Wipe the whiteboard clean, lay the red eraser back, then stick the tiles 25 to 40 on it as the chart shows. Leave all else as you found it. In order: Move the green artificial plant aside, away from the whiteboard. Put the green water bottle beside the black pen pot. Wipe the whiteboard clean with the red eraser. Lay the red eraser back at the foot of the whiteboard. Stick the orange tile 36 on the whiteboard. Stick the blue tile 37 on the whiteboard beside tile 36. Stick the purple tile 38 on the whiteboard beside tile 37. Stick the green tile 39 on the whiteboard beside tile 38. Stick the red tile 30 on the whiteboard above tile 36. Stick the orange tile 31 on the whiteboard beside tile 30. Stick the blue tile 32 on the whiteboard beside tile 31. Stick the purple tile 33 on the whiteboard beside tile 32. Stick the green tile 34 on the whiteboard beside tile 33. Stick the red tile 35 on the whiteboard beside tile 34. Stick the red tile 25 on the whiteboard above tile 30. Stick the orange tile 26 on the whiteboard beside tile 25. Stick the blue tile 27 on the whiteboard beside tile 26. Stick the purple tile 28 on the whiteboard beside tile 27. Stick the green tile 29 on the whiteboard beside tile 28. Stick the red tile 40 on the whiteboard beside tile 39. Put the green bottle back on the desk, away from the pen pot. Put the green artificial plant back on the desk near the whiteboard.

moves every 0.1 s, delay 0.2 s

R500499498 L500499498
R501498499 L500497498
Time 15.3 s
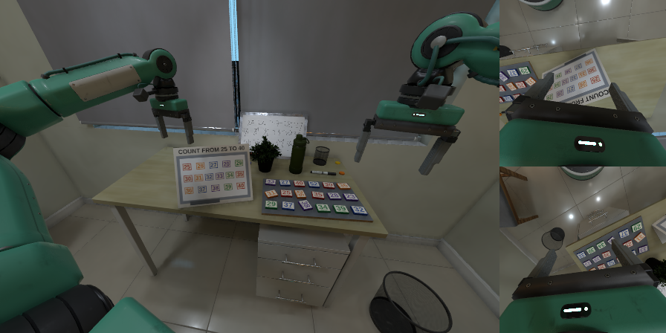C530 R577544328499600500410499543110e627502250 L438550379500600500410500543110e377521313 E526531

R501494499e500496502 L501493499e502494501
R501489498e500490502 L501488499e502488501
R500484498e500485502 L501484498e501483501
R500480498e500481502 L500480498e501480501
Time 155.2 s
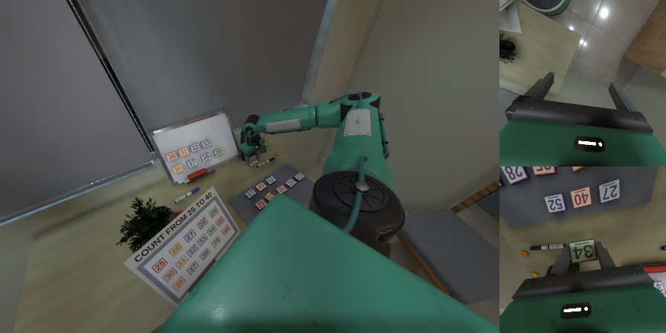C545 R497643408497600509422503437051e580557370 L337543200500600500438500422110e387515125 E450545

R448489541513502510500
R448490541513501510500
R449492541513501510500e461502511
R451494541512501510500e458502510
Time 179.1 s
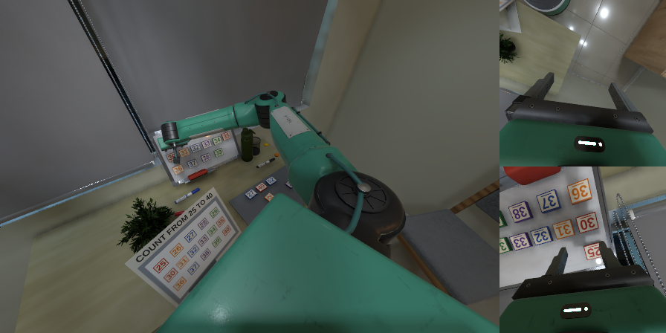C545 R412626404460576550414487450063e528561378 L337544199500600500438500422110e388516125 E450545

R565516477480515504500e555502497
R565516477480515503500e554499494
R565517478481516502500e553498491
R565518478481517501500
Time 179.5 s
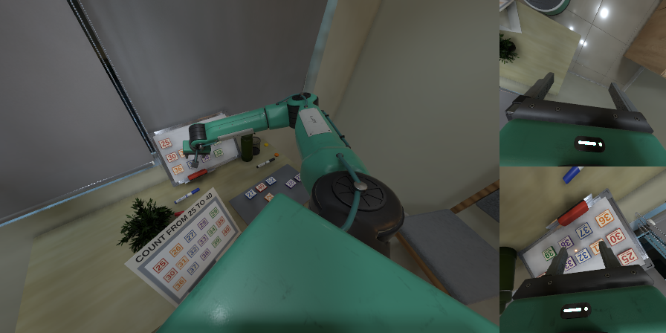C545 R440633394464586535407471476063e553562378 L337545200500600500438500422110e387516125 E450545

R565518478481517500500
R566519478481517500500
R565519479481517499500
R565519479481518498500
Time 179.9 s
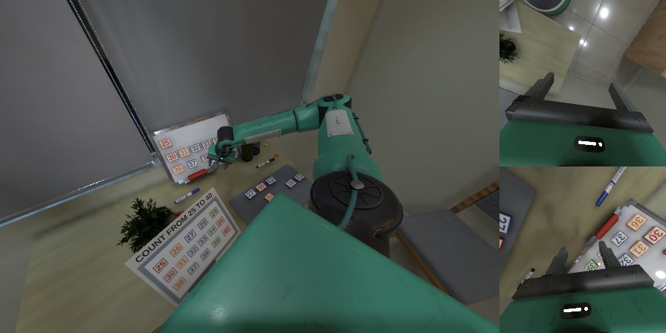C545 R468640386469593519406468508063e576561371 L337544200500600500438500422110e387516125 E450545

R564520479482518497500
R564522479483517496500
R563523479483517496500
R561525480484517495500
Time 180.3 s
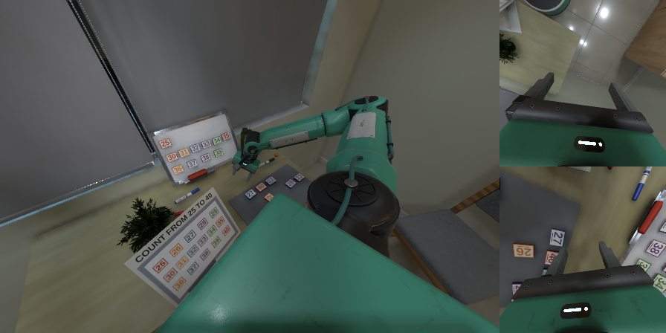C545 R495649377475597500411477540063e594557362 L337544200500600500438500422110e387516125 E450545

R553527483486515495500
R544529486489512495500
R527524491493507497500
R513517495497503498500
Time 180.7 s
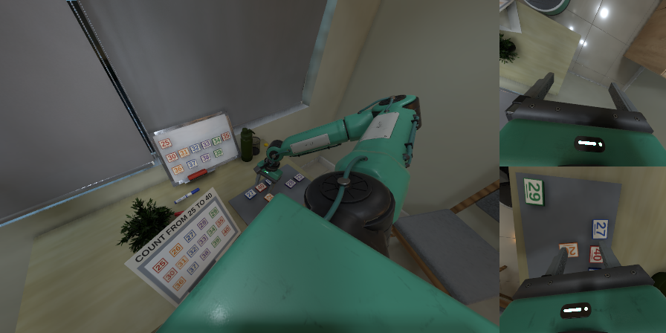C545 R520661370480597484423495563063e603554355 L337544200500600500438500422110e386516126 E450545

R504509498
hold
R501499499
hold
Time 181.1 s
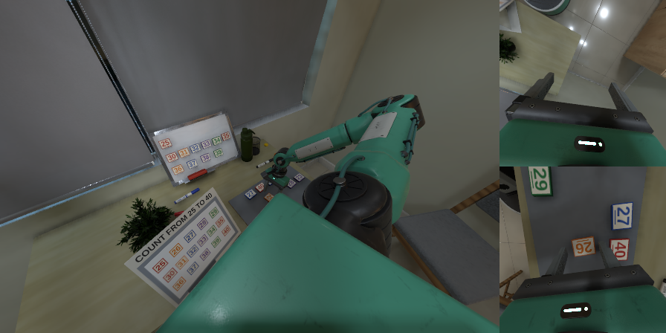C545 R525668369482596481426500567063e602554356 L337544200500600500438500422110e387516125 E450545

hold
hold
R499499499
hold
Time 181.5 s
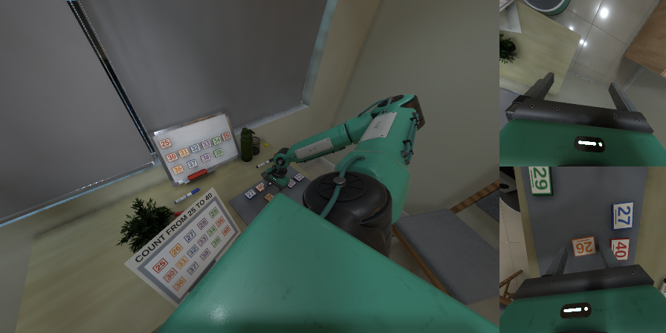C545 R525667369482597481426500567063e602554356 L337544200500600500438500422110e387516125 E450545

R499499499
hold
hold
hold
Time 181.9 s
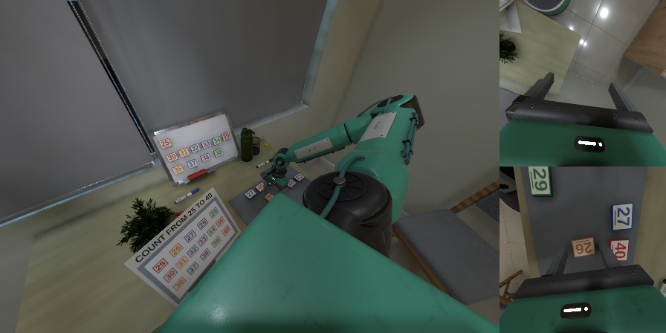C545 R525667368482597481426500567063e602555356 L337544200500600500438500422110e387516125 E450545

R501505500500501500500
R502511500
R502516500
R502518501
R501513500
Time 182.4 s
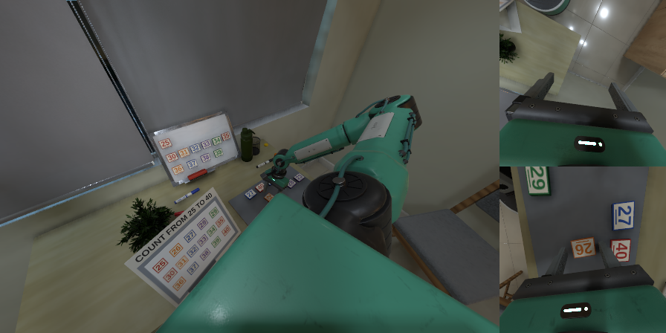C545 R525671369482597481426500567063e600556358 L337544200500600500438500422110e387516125 E450545

R501506500
R501502499
hold
hold
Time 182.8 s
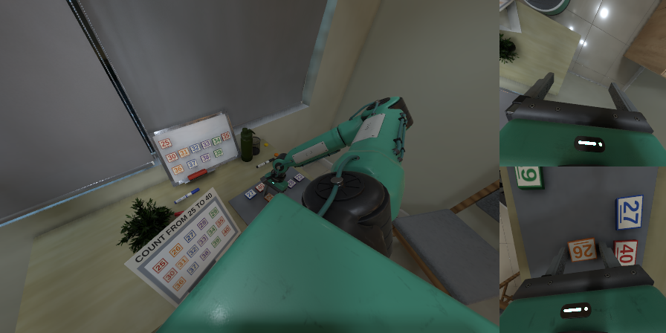C545 R525676369482597481426500567063e598557359 L337544200500600500438500422110e387516125 E450545

R501499500500500500479
hold
hold
R500499499
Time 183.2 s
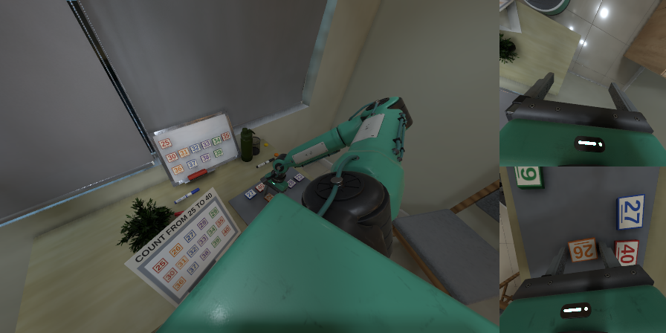C545 R525676369482597481426500567051e598557359 L337544200500600500438500422110e387516125 E450545

hold
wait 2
R500492499
R498483499501499500500
R491471503503497501500
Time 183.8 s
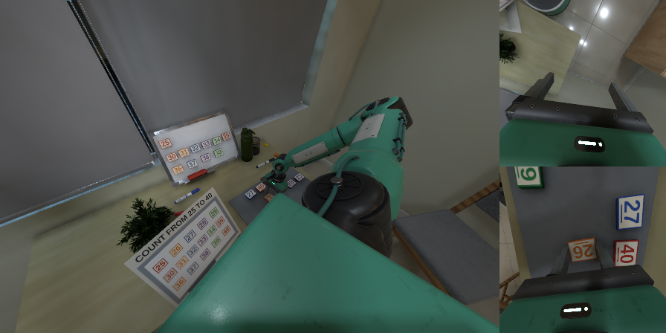C545 R525675369482597481426500567051e598557359 L337544200500600500438500422110e387516125 E450545

R480462509506494503500
R467460516510489504500
R455462521513485505500
R447467524515483505500
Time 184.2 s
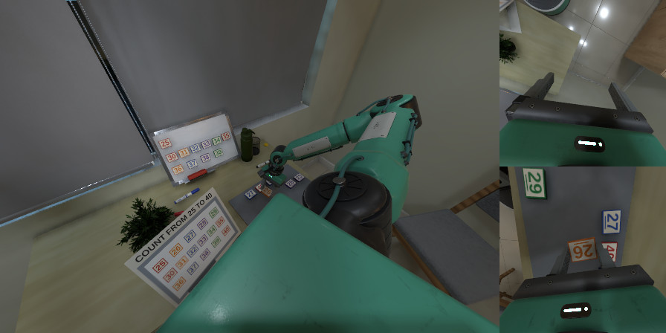C545 R516660373480597488420491559051e601555357 L337544200500600500438500422110e386516126 E450545

R445470527517482504500
R444473527518482504500e469508522
R443475527518482503500e465506523
R443476527518482502500e460505523
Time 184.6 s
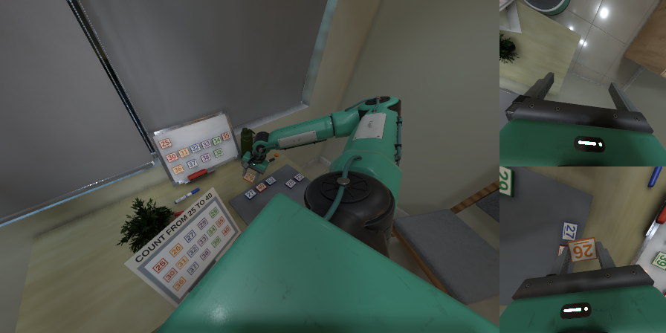C545 R493647383475597505409474532051e591559364 L337545200500600499438500422110e387516125 E450545

R443477527519482501500e458506521
R442477527519482501500e455502520
R443479527519482500500e452501518
R443479528520483498500e453504515
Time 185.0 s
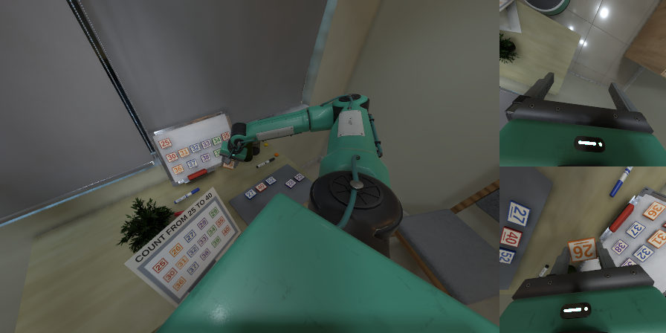C545 R467637395468592523405468498051e573560373 L337544200500600500438500422110e387515125 E450545

R443480528520484498500e450503513
R442481529520484497500e447500511
R442481530520484496500e447499508
R443483530520486495500e444498505
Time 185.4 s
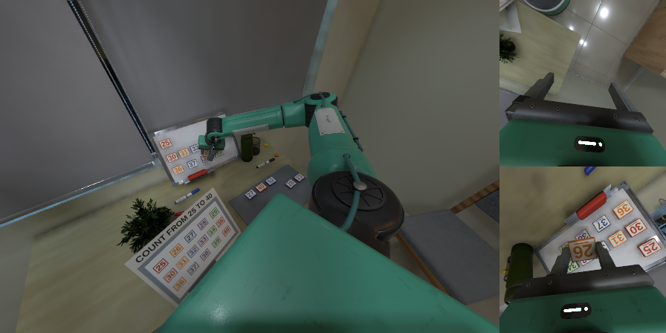C545 R441629407463584541409477465051e551560378 L337544200500600500438500422110e387516125 E450545

R445487531519487495500
R451492531516489496500
R460498529512492497500
R474504522507496498500
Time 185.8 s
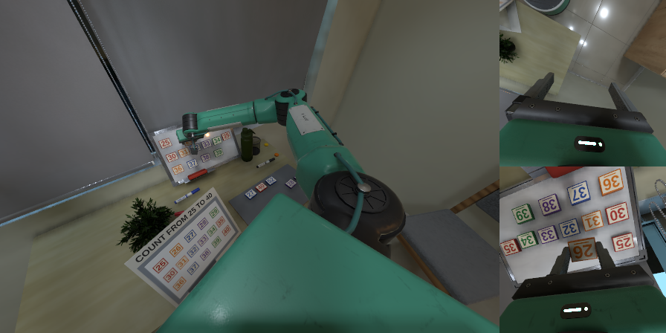C545 R417623420459573554417495444051e529560378 L337544200500600500438500422110e388516125 E450545

R488507514
R497505507
hold
hold
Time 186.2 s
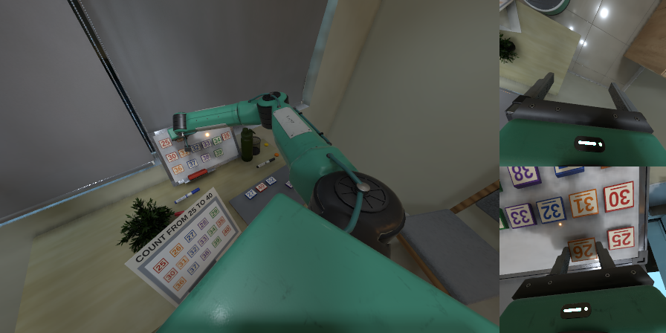C545 R409625427459571557419501441051e520562377 L337544199500600500438500422110e388516125 E450545

hold
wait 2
R502500500
R503500500
hold
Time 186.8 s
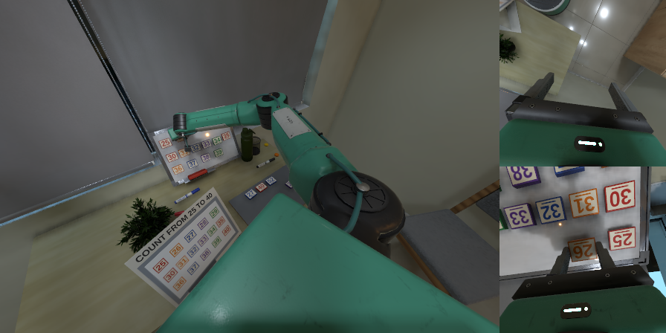C545 R409625427459571557419500441051e520562377 L337544199500600500438500422110e388516125 E450545

hold
hold
R500500502
R498501504
R497502504
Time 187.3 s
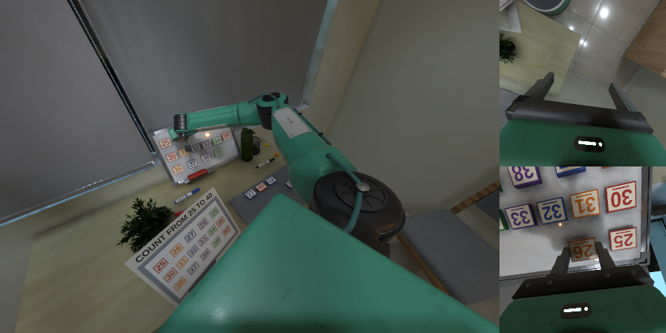C545 R409625427459571557419500441051e520562377 L337544199500600500438500422110e387516125 E450545

R497502504
R499501503
R500499501500500501510
R501499500500500501509
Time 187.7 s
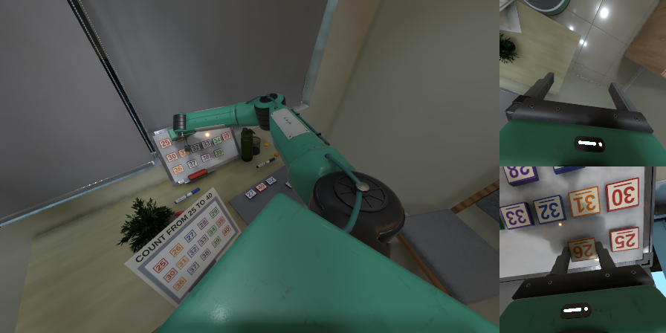C545 R407626429459571557419500441051e517563376 L337544199500600500438500422110e388516125 E450545

hold
hold
hold
hold
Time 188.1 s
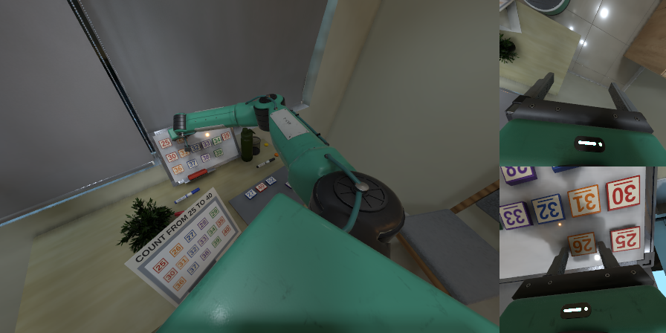C545 R407627430458571557419500441060e517563376 L337544199500600500438500422110e387516125 E450545

hold
hold
R501498499
hold
R501498500
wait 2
R503497498
R505495496501500500500
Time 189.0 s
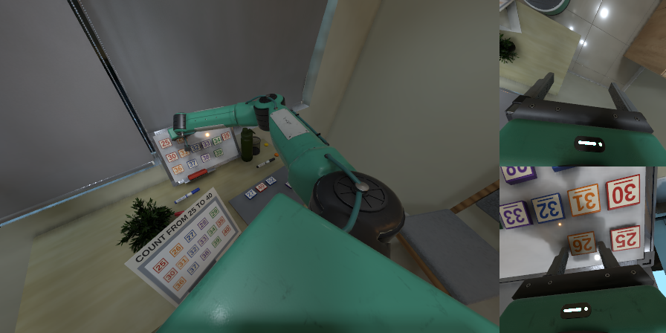C545 R407626430458571557419500441060e517563376 L337544199500600500438500422110e387516125 E450545

R507493492
R511493487499500499503
R522494479497500497500
R535496471494499495500
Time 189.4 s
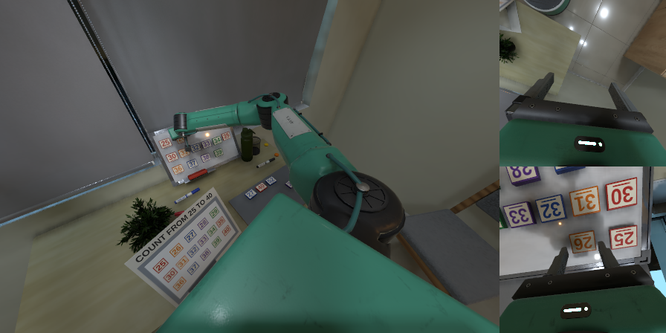C545 R410624426459571557419500441062e521561377 L337544199500600500438500422110e388516125 E450545

R547504466491499492500
R555513465488499489500
R558520465485498487500e535493500
R559522466484498487500
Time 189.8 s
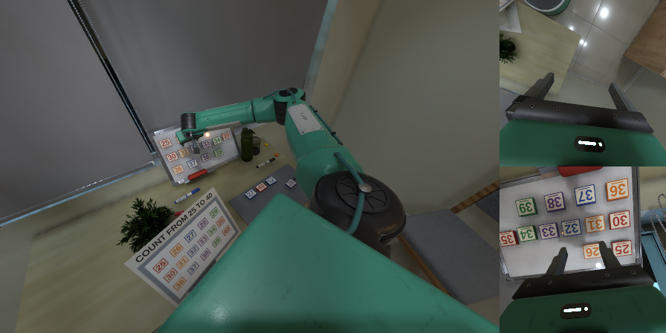C545 R428626413467581548420503440063e537558379 L337544199500600500438500422110e387516125 E450545

R559523467484498487500
R559525467484498487500
R559525467484498487500
R559525467483498486500
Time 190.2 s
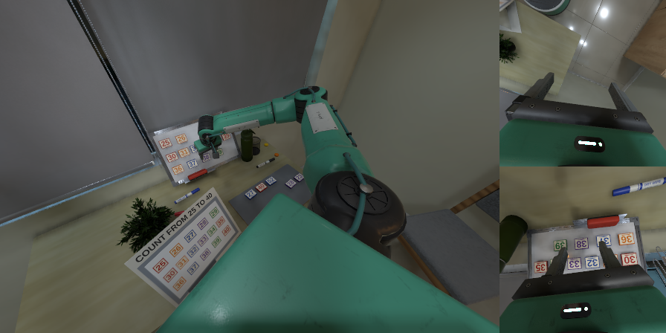C545 R454636399482595527423504437063e553558378 L337544200500600500438500422110e387516125 E450545

R559526467483497487500
R558528468483497487500e522503494
R557530469483498487500e519504494
R554532470484498488500e515505495
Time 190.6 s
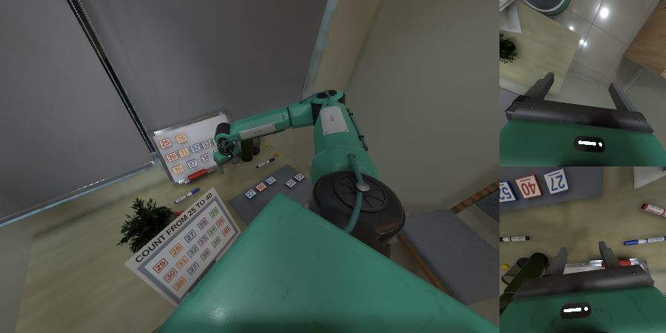C545 R479647386501600504426503433063e565559375 L337544200500600500438500422110e387516125 E450545

R546533475487498490500
R536532481490499493500
R522526488493500495500
R510518495
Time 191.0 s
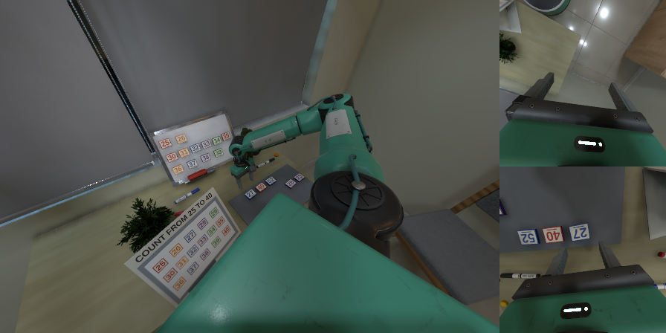C545 R499662376516598485428501430063e570562374 L337544200500600500438500422110e387516125 E450545

R503508498
R501502499
hold
hold
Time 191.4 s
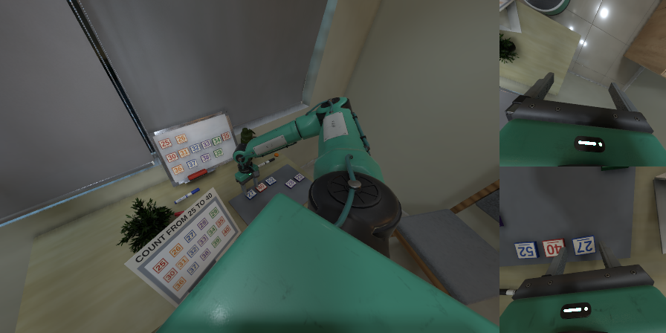C545 R501667374518597482428501431063e569564374 L337544200500600500438500422110e387516125 E450545

hold
hold
hold
R500499499
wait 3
R501503500
R500507500
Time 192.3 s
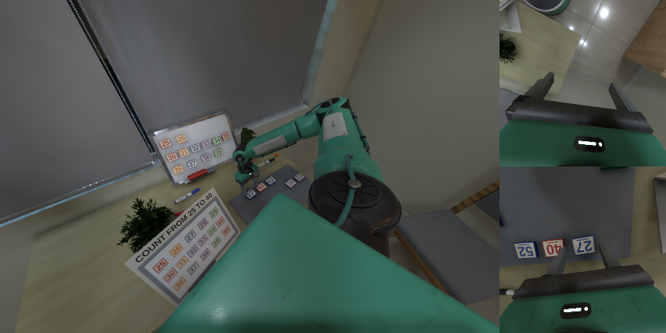C545 R501667374518597482428501431063e569564374 L337544200500600500438500422110e387516125 E450545

R500512499
R501516499499499501500
R501516499
R501512499500500500500
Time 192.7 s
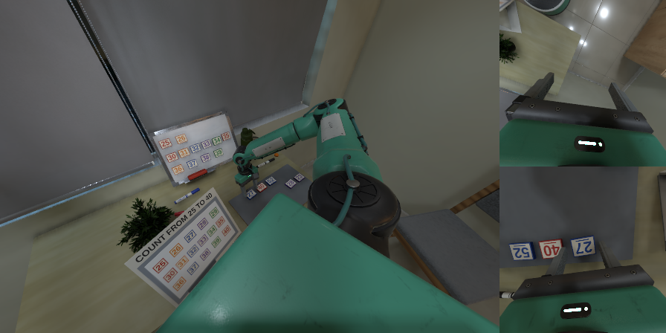C545 R501672374518597481428500430063e567566374 L337544200500600500438500422110e387516125 E450545

R500507499
R501503499
hold
hold
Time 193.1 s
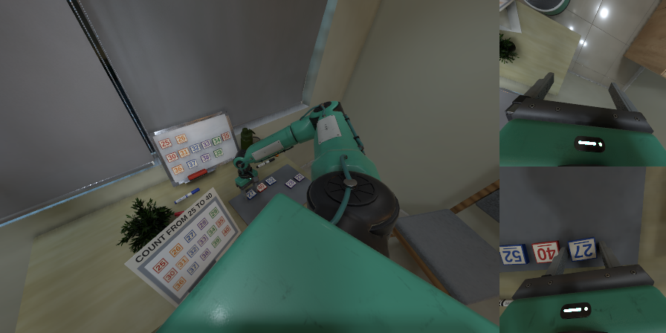C545 R501676374518597481428500430063e565568374 L337544200500600500438500422110e387516125 E450545

R500499500500500500479
hold
hold
hold
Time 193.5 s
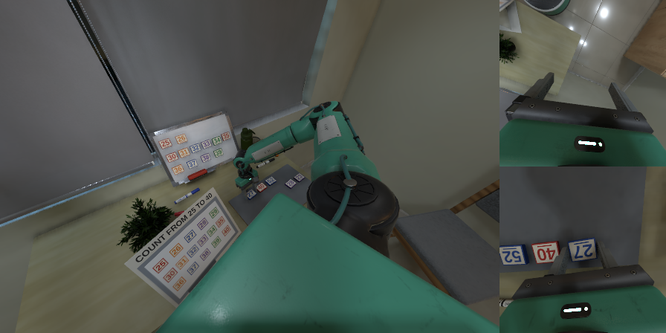C545 R501676374518597481428500430051e565568374 L337544200500600500438500422110e387516125 E450545

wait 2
R501493499
R500484499501500501500
R495470504503501502500
R488459510505501503500
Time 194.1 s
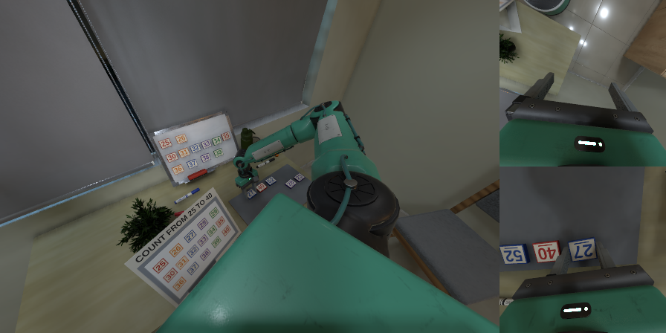C545 R501673374518597482428500430051e567566374 L337544200500600500438500422110e387516125 E450545

R476455520509501506500e504486500
R465457529512502509500e495486503
R457461536515502511500
R454465539516502512500
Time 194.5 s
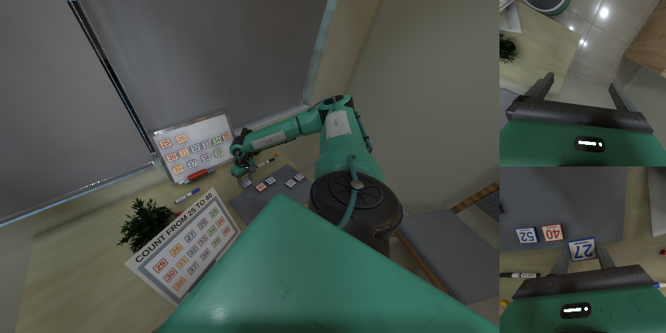C545 R490655382508599494427502432051e569560374 L337544200500600500438500422110e387516125 E450545

R454468540517503513500
R453469540517503514500
R452470540517502514500
R451471541517502514500e476497506
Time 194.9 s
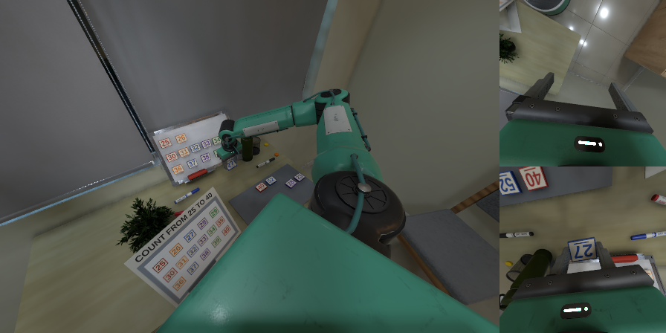C545 R470640399489598518424503436051e563558376 L337544200500600500438500422110e387515125 E450545

R451473543517502514500e473496506
R451474543517502514500e472499505
R451476543517502514500e468502505
R452480543516502514500
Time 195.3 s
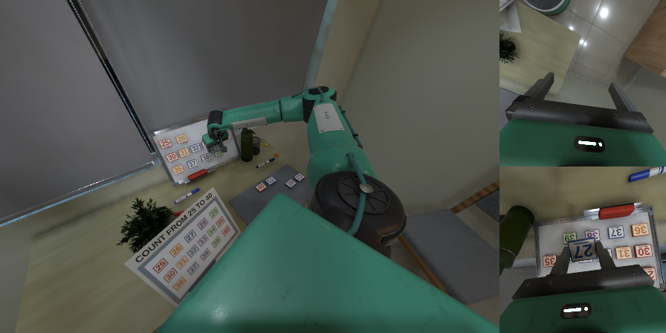C545 R448629418471587541421502439051e552558378 L337545200500600500438500422110e387516125 E450545

R457488541512501511500
R465496536509501508500
R477502526506500505500
R488506515
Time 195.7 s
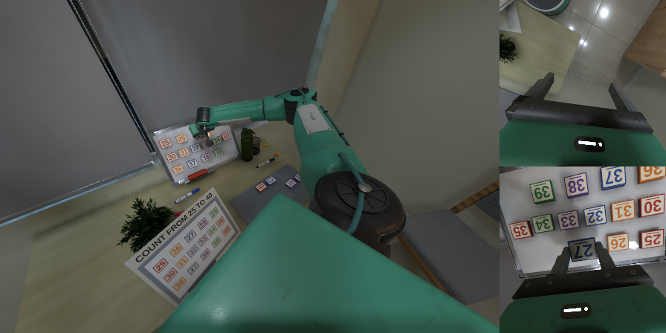C545 R429623435459572556419500441051e538560379 L337544200500600500438500422110e387516125 E450545

R497504506
hold
R502500500
hold
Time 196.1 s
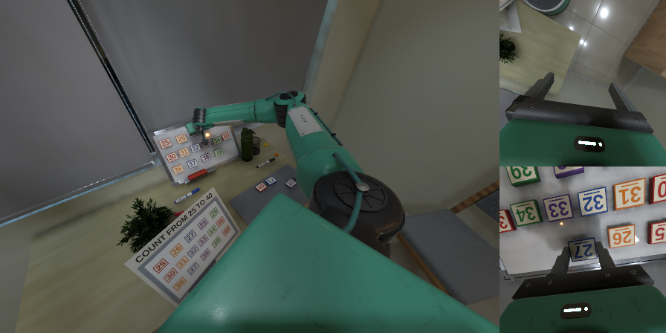C545 R425625439458570557420500441051e534561379 L337544199500600500438500422110e387516125 E450545

hold
R499501502
R498501504
R498502505
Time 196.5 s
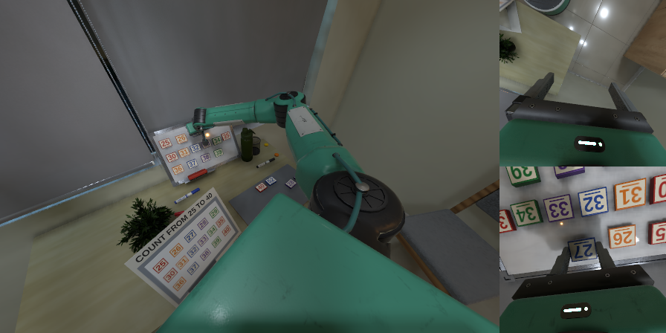C545 R425625440458570557420500441051e533561379 L337544200500600500438500422110e387516125 E450545

R498502505
R498502503
R499500501500500500510
R501499500500500500509
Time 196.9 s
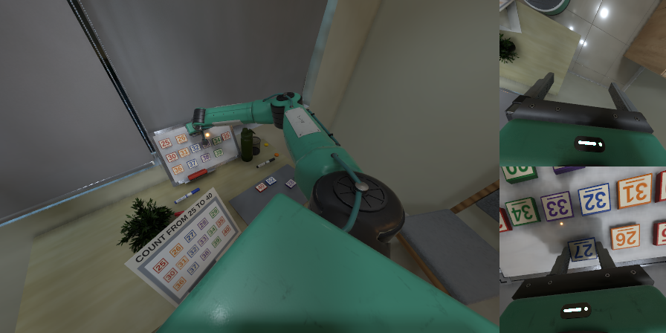C545 R423627442458570557420500441051e531562378 L337544199500600500438500422110e387516125 E450545

hold
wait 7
R502499499
hold
hold
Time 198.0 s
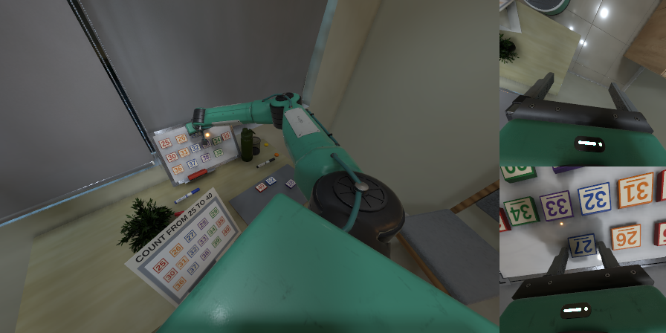C545 R424627442458570557420500441060e531562378 L337544199500600500438500422110e387516125 E450545

hold
R502497498
R504495496500501501500
R507492492
R511491488499501501503
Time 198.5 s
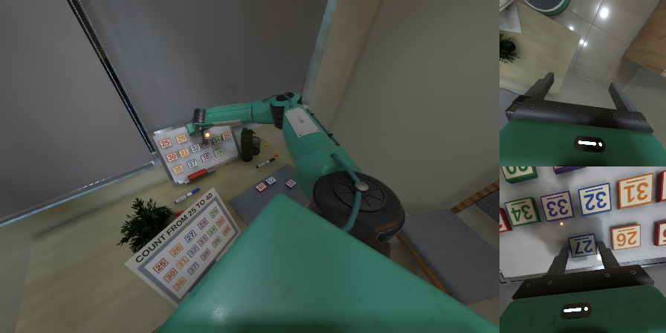C545 R424626441458570557419500441060e532562378 L337544199500600500438500422110e387516125 E450545

R525493481494506503500
R539497474488514506500
R552503472481522510500
R561509473476528512500e546499494
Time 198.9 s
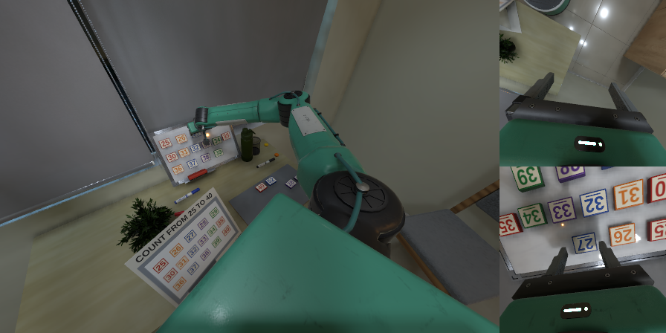C545 R432623435459572556415493447063e544560379 L337544199500600500438500422110e388516125 E450545

R564514475475533511500e547498491
R564516475475536510500e544500489
R564518476475538509500e540500488
R565518477476539508500e540497486
